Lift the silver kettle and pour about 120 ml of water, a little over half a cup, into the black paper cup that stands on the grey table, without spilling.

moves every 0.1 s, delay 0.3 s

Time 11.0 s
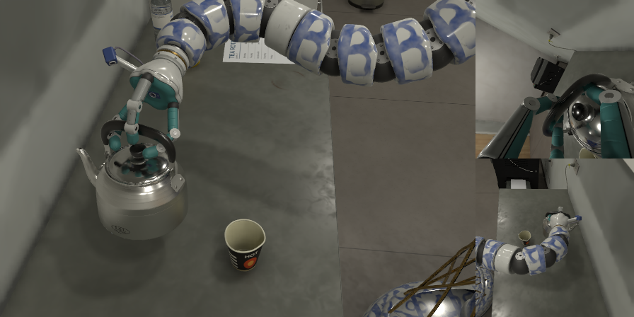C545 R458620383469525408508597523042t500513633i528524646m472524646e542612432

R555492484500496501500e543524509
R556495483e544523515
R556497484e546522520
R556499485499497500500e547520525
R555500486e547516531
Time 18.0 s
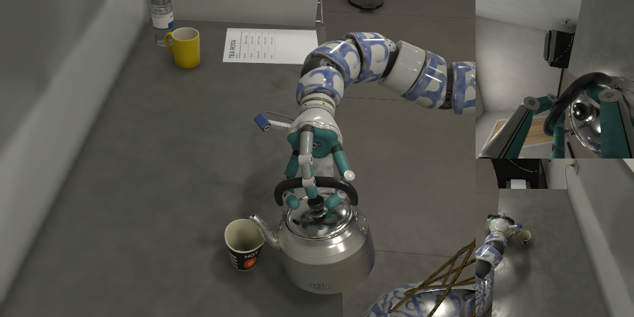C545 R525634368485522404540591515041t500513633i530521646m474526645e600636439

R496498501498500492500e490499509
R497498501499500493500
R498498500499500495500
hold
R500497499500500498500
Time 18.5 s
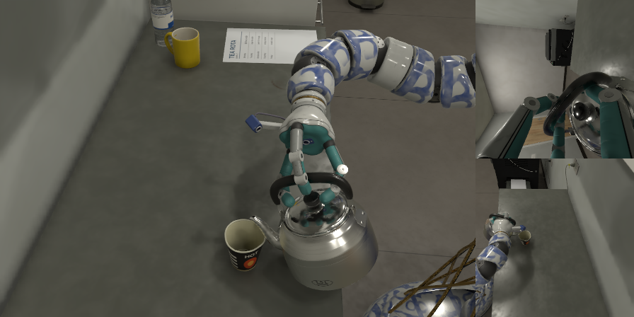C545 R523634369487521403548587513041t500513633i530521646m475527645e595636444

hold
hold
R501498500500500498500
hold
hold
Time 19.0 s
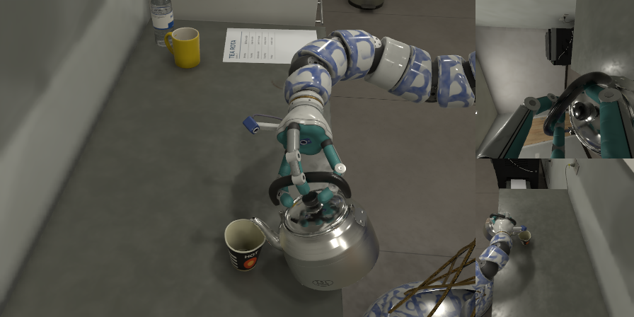C545 R522634370488521403551585512041t500513633i530521646m475527645e594636445

R500498500500500498500
R499498500500500497500
R498498500500500496500
R498497500499500496500
R498497500499500496500
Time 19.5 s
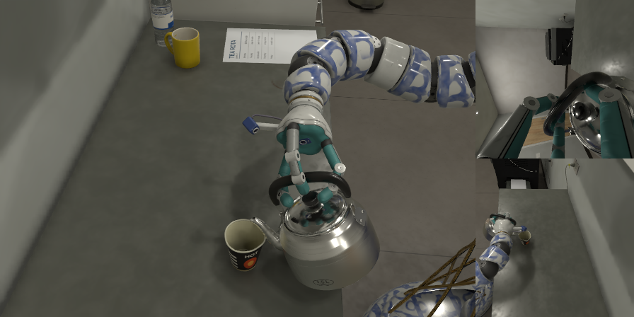C545 R522634370488521403552585512041t500513633i530521646m475527645e594636445

R499497500499500496500
R499498500500500495500
R499498500
R499498500500500497500
hold
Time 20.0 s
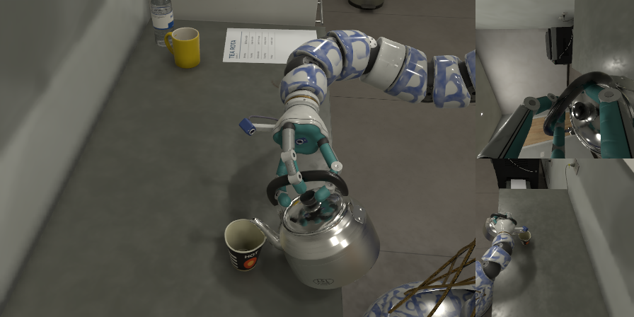C545 R521634370490520403555583511041t500513633i530520646m475527645e592636444

R501498499
hold
hold
hold
hold
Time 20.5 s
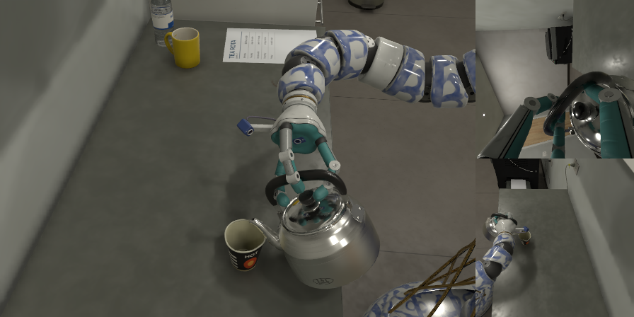C545 R520634370490520403557582511041t500513633i530520646m475527645e591636444

hold
hold
R500498500500500497500
R499497500499500496500
R499497500499500496500
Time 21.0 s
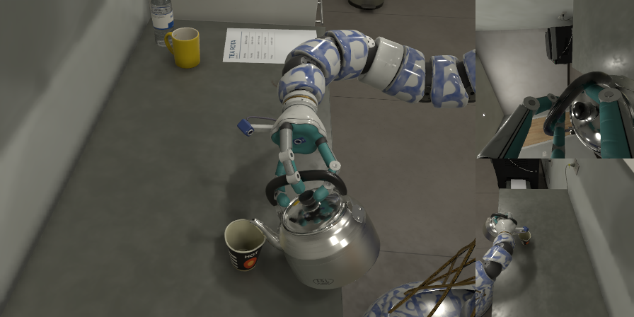C545 R520634370490520403557582511041t500513633i530520646m475527645e591636444

R499497500499500496500
R499498500500500496500
R499498500500500495500
R499498500499500495500
R499498500
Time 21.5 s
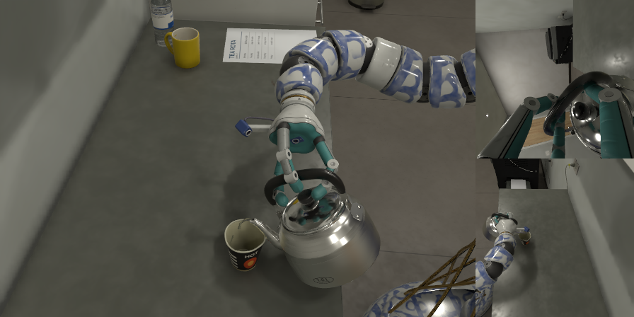C545 R520633370490519402559580510041t500513633i531520646m475527645e590636444

hold
R500498499500500497500
hold
hold
hold
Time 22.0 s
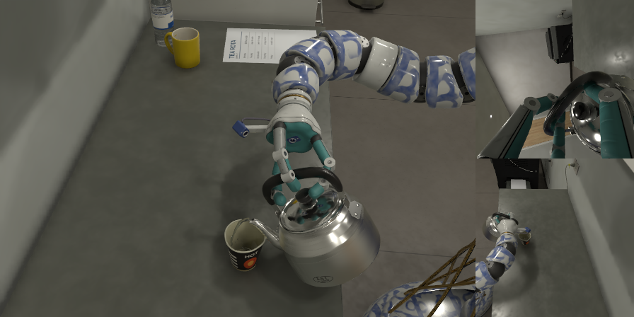C545 R518633370491519402562578509041t500513633i531520646m475527645e589636444

hold
hold
hold
R501498500500500498500
R500498500500500497500
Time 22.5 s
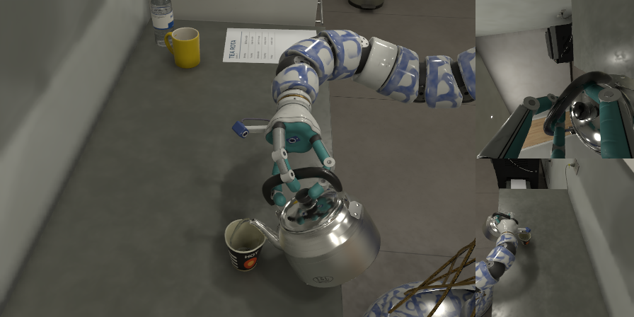C545 R518633370491519402563577509041t500513633i531520646m475527645e589636444

R499498500499500496500
R498498500499500495500
R498498500499500495500
R498498500
R498497500500500496500
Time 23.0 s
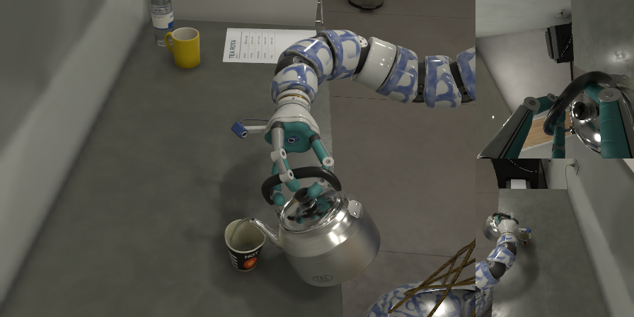C545 R518633371491519402564576509041t500513633i531519646m475527645e588636444

R499497500500500496500
hold
R500498499
hold
hold
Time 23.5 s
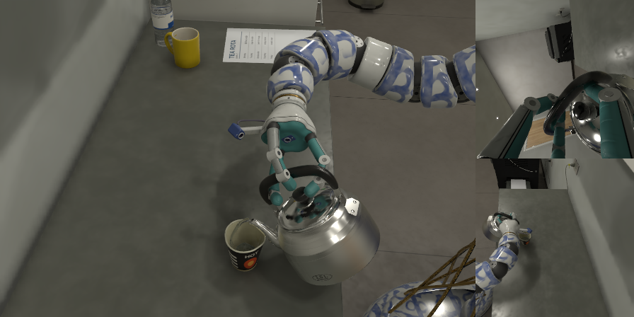C545 R517633371492518402567574509041t500513632i531519646m476527645e586636444

hold
hold
hold
R501498500499500497500
hold
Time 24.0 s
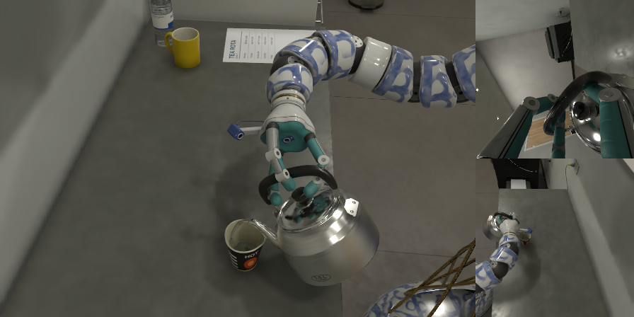C545 R516633371492518402567574509041t500513632i531519646m476527645e586636444

hold
hold
R500497499
R500497499500500498500
R500497500500500497500
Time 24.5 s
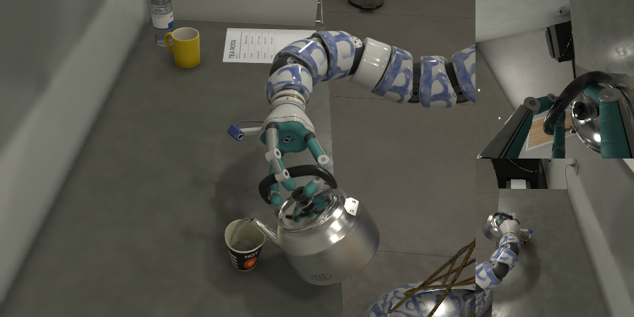C545 R516633371493518402568573508041t500514632i531519646m476526645e586636444

hold
R500498500
hold
hold
hold
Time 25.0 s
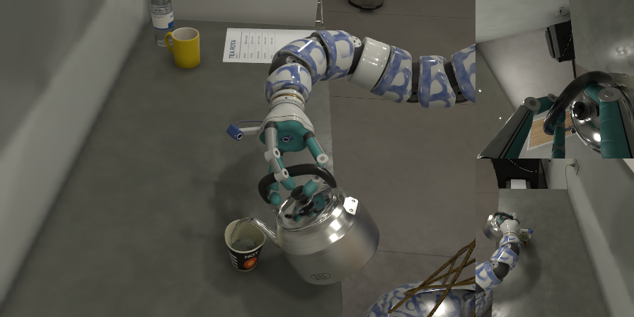C545 R516633371493518402569572508041t500514632i531519646m476526645e585636444

hold
hold
R501497499500500498500
R500497499500500497500
Re498499506
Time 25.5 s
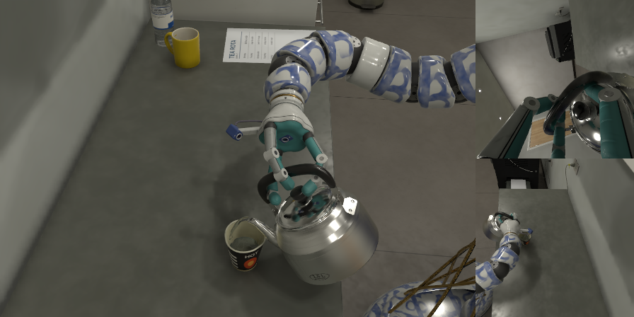C545 R516633371493518402569572508041t500514632i531519646m476526645e585636444

R500498500
Re499500508
R501498500500500498500
hold
hold
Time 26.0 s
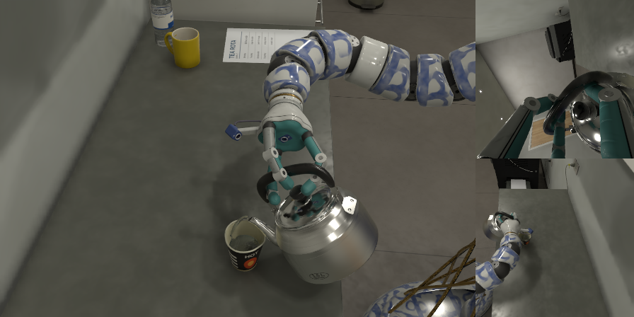C545 R515633371493518402570571508041t500514632i531519646m476526645e585635445

hold
hold
hold
hold
hold
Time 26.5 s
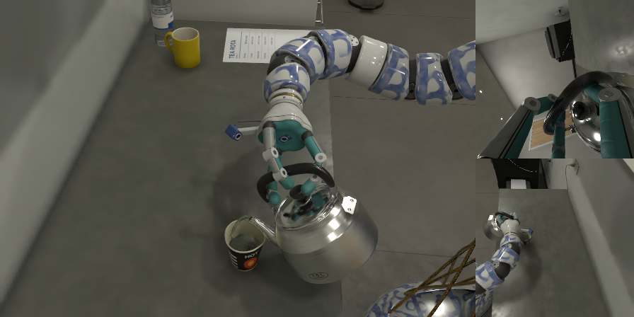C545 R515633371493518402570571508041t500514632i531519646m476526645e584636446

hold
hold
hold
R503499499500500500500
R505499498500500502500
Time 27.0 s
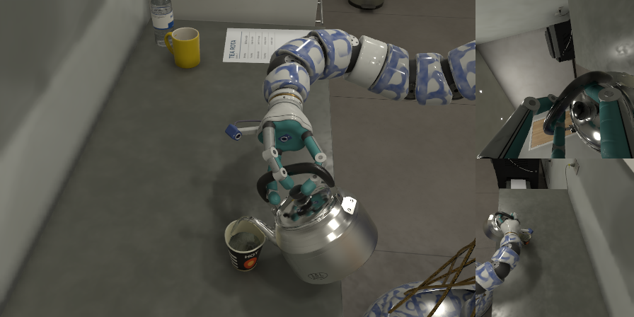C545 R515633371493518402570571508041t500514632i531519646m476526645e584636446

R507499498501500504500
R509499498502500506500
R510499498502500507500
R511499497502500508500
R512500497502500508500
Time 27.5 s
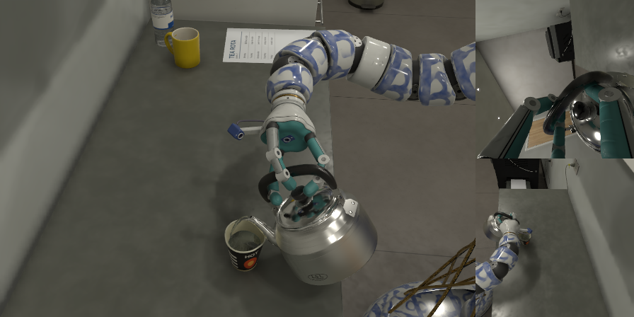C545 R517633371492518402567574508041t500514631i531519646m476526645e586636446

R512500497503500509500
R511499497503500509500
R510498497503500509500
R510498497502500508500
R510499498502500508500
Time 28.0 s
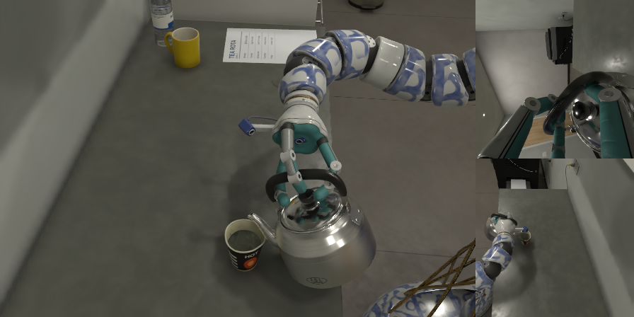C545 R521634370489520403555583511042t500514631i531520646m476526645e592636446

R509500498502500507500
R507500498502500505500
R505499498501499503500
hold
R501498500500500500500
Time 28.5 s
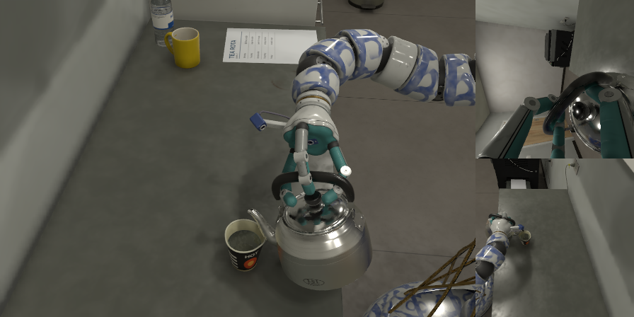C545 R525634369486522403543589514041t500514632i531520646m475525645e597636446

R501498500
hold
hold
hold
R502498499e500499504
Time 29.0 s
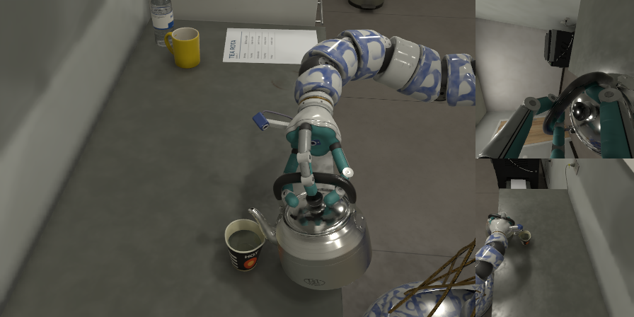C545 R525634369486522403541590514041t500514632i531521646m475525645e599636446

R503496499501500500500e501497504
R505492498501500501500
R506486498501500502500
R505480498502500506500
R501476499503500510500
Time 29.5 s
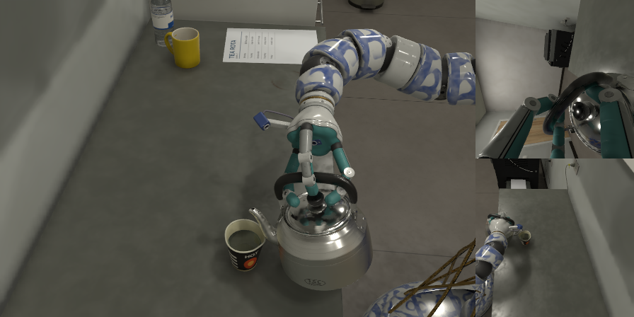C545 R526634369486522404541590515042t500514631i530521646m475525645e599635446

R492475500504501514500
R483476502504501517500
R472478505505501519500e477492511
R463480507505501518500e469491513
R456483509504501514500e462491513
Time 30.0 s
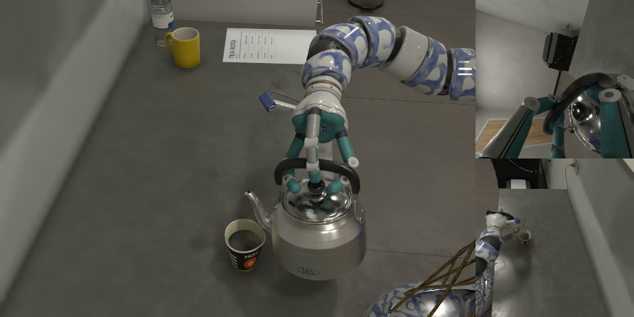C545 R525625369482524405528594518041t500514632i530522646m475525645e599633447

R452485510502501509500e457492510
R449488511501502505500m491496501e455492508
R449491511501502502500e455491508
R448491511501502501500i507495501e454490507
R449494511501502500500e456490507
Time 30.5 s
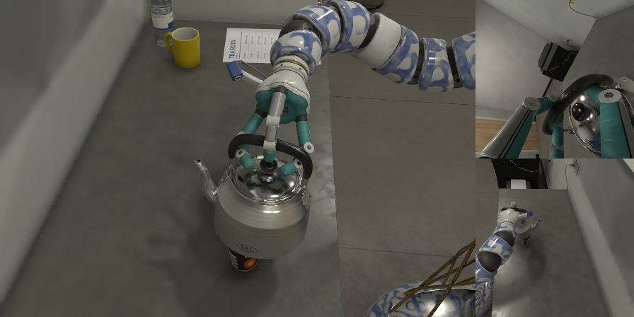C545 R509619372476524406508597522041t500514632i529522646m474524645e585629451

R449496511e457489507
R449498511501502500500e458488507
R449500511501503500500e459488506
R449501510e460488505
R449505510e460488504
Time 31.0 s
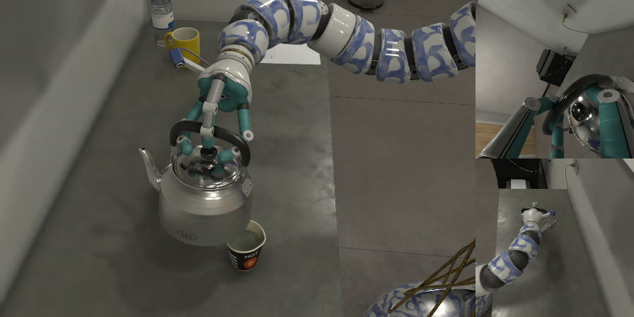C545 R484617377474523406507597522041t500514632i528522646m473523646e565625453

R449506511501502500500e460487504
R451511511e462487503
R452514511501503500500e463488503
R455520510e466489502
R457524509e467489501
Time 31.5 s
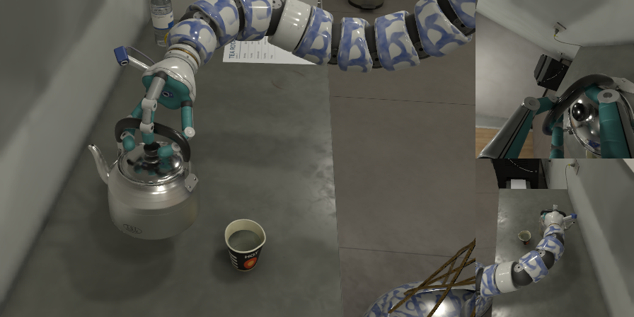C545 R463619381472523407508597522040t500514632i528522646m473524646e546620455

R463530508502502500500e470491500
R469533507e472492500
R477536505
R484537504
R489534502
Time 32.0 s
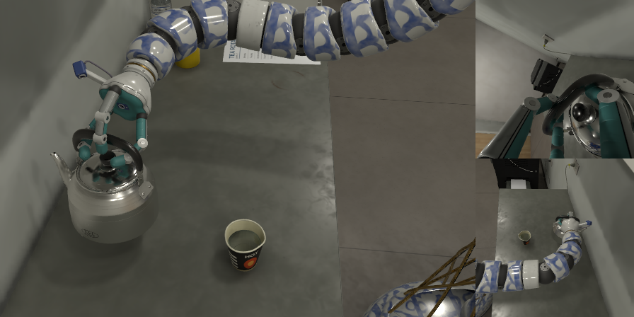C545 R442628386470523407508597521040t500513632i528521646m474524646e529616455

R494531501
R497527501
R499522500
R500516500
R502513499
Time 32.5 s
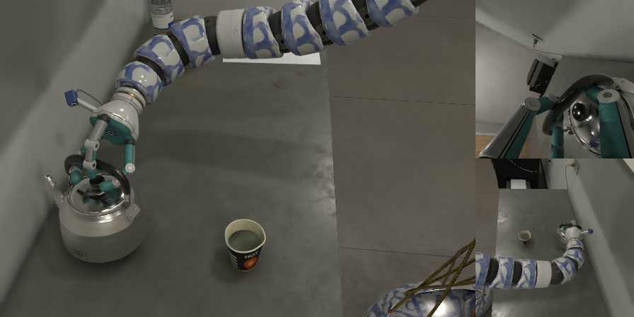C545 R433646387470523408508597522040t500514632i528522646m474524646e521614455

R502509499
R502506499501500501500
R501504499m492499501
Ri509498501
Rt500506495i509499501m493501501
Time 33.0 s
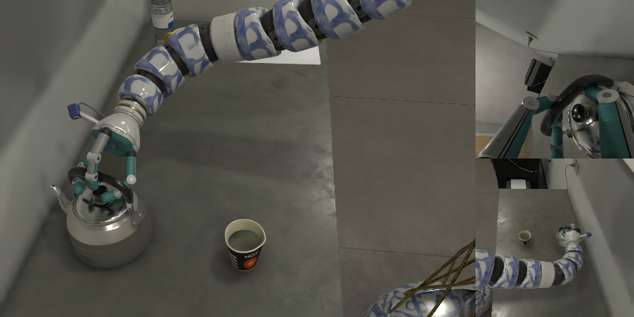C545 R433652388469524408509597522038t500512634i528521646m473522646e518613455

R502503499i509500501
hold
hold
Rt500480515
Rt500479514
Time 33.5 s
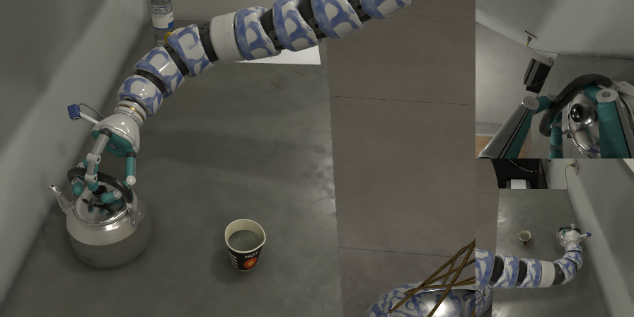C545 R433653388469525408508597523036t500511634i528519646m473521646e517613455

Rt500484509
Rt500489502
Rt500489502
Rt500489501
Rt500484503
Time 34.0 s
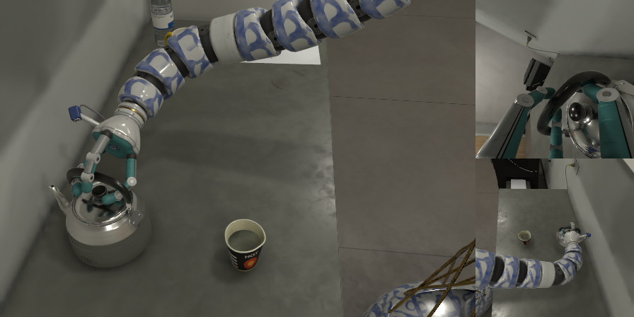C545 R433654388469524408508597523035t500493646i530518647m472521646e517613455

Rt500483503
Rt500482502
hold
hold
hold
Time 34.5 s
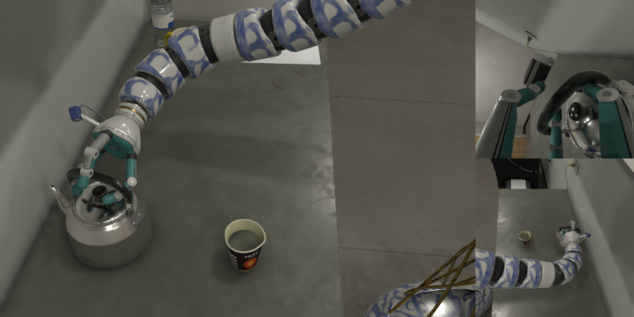C545 R433654388469524408508597523050t500471650i530518647m472521646e517613455

hold
R501500500
R501500501
R503501504
R505501509
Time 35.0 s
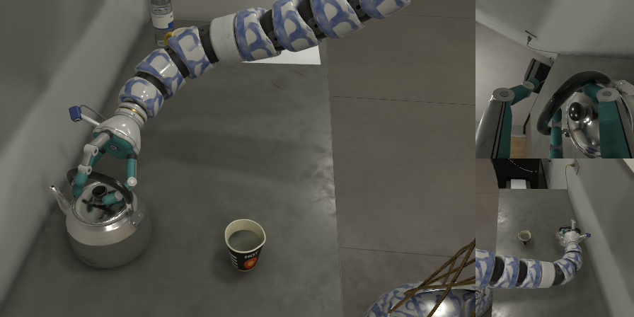C545 R433654388469524408508597523056t500462650i530518647m472521646e517613455

R507499517t500483499
R510496524
R512494531t500489498
R514490537t500501498
R514487541t500506498
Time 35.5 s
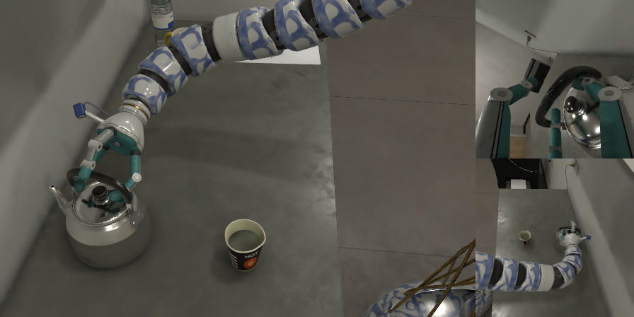C545 R434654392469524408508597523068t500454650i535519647m467521647e518613457

R515485540t500506498
R514483538
R513485535
R510490525t500501500
R507493515
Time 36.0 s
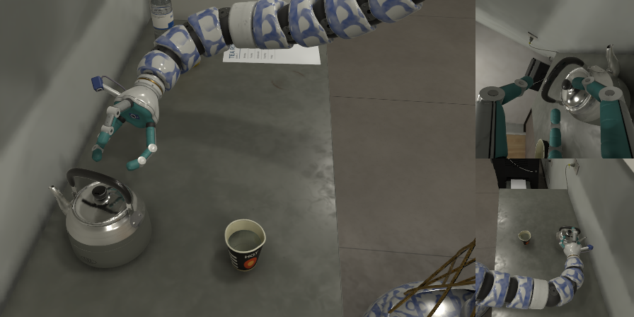C545 R440650408469524408508597523069t500453647i536519647m466521647e526616467

R504495506
hold
hold
hold
hold
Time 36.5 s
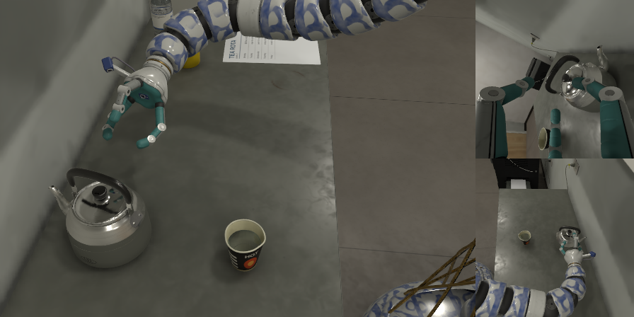C545 R443646418469524408508597523068t500455647i536519647m466521647e530616474

hold
hold
hold
hold
hold
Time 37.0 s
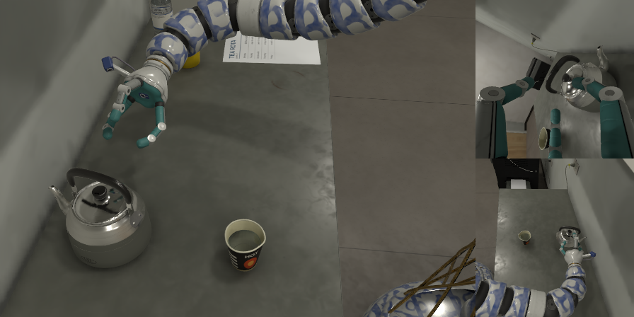C545 R443646418469524408508597523068t500455647i536519647m466521647e530616474

hold
hold
hold
hold
hold
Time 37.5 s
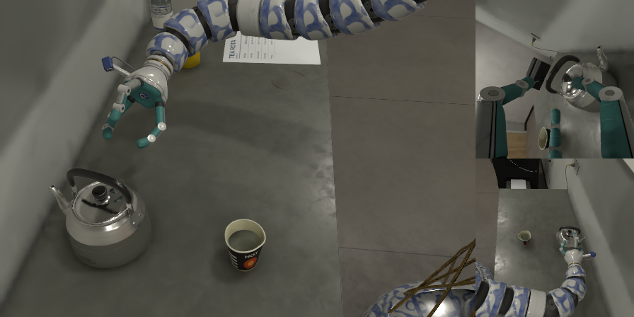C545 R443646418469524408508597523068t500455647i536519647m466521647e530616474

hold
hold
hold
hold
hold
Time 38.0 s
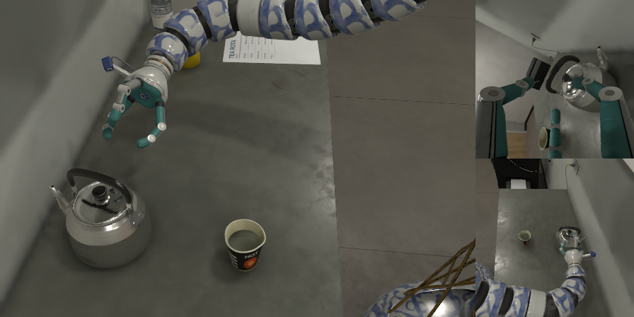C545 R443646418469524408508597523068t500455647i536519647m466521647e530616474

done
